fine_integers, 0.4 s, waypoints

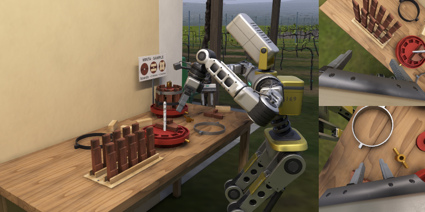R 311 -313 114, -8 38 -92, 97 25 2, 42. L 428 379 285, 44 0 -90, 0 -100 0, 110. Base. Camera 349 1567 598, 13 -96 -26, -99 -14 -1
31080,-31250,11423,-17157,-22322,-3642,4219,42839,37905,28544,30567,39,7121,11000,0,0,0

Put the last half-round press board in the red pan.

26135,-40452,10033,-23317,-15556,-6044,4219,42837,37913,28547,30580,44,7124,11000,2,2,0
